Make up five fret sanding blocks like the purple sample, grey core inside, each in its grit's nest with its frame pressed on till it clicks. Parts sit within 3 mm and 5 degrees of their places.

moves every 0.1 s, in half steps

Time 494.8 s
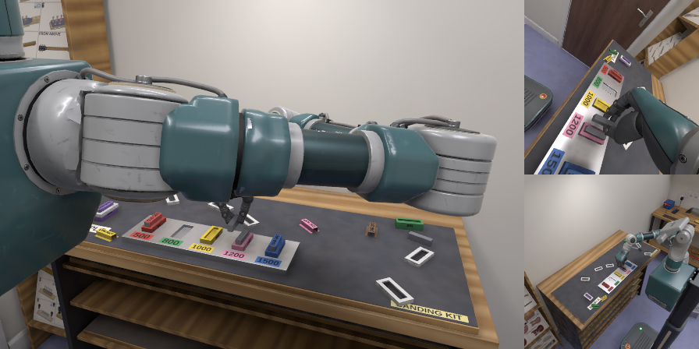C521 R486593430501600500407501536008t514533625i524555626m506557625r490541558l478541552e554537355

R421516523503490500500e480514568
R443522515501492502500
R465524510
R483516504500498500500
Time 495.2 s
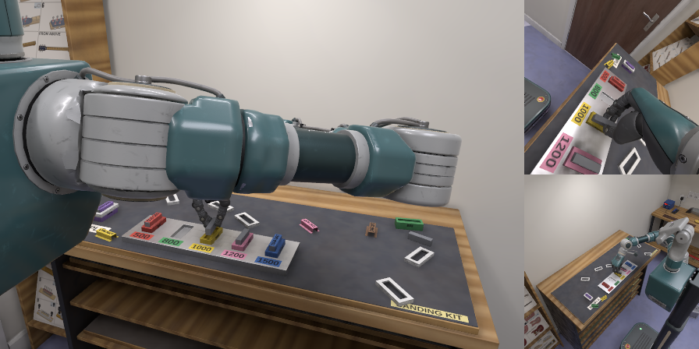C521 R476598433500600500405500532008t514533625i524555626m506557625r490541558l478541552e551540366

hold
Rt503509498m500497499r500501500
hold
R497500500500502500500
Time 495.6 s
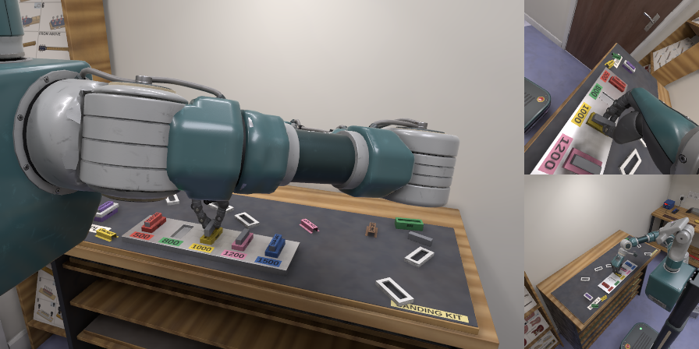C521 R476598433500600500405500532008t515533625i524555626m507557626r490542558l478541552e551541367

R498502501492510506500
R500506503486516511500
R500510503489514509500
R498510501
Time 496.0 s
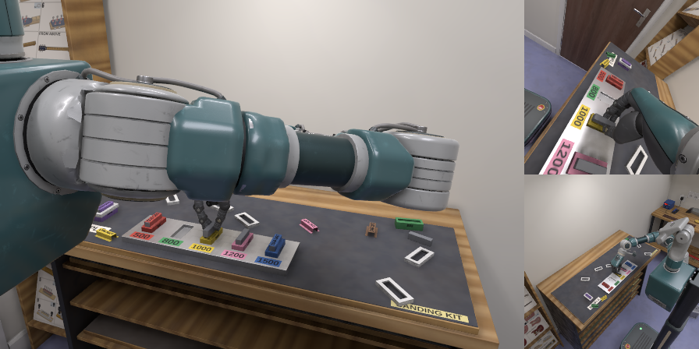C521 R476600434495600493408498540008t515533625i524555626m507557626r490542558l478541552e550542366

R498506504
R501502507504500499500
R500504503509500498500
R497504497512500496500
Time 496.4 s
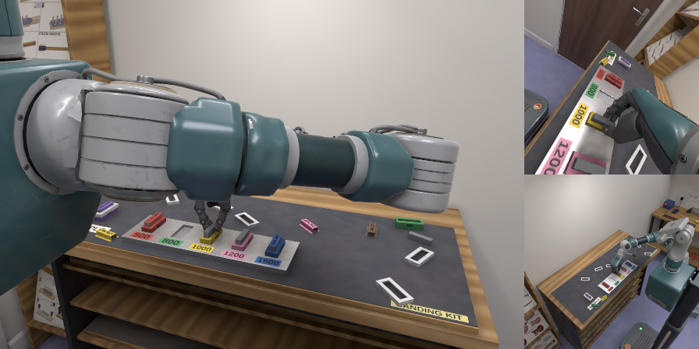C521 R476601435495600497408497540008t516533625i524555626m507557626r490542558l478541552e550543366

R496504495509500495500
Rt501509497
hold
hold
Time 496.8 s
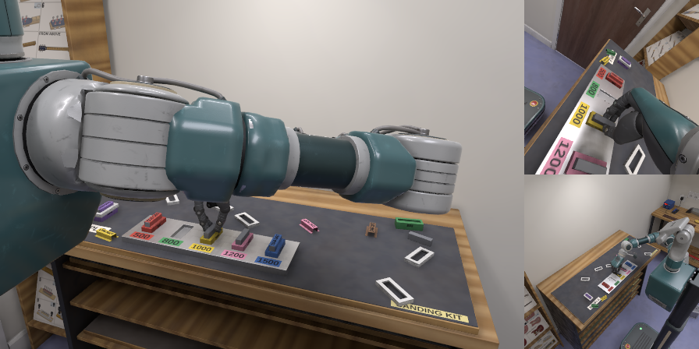C521 R476601435497600500408497540008t515533625i524555626m507556625r490542558l478541552e551542365

Rt500505499i499497499m500499499
R497500497t500500501i500501500m500500501
Rt500499500m500501500
R497498497t500499500i500502500m500502500
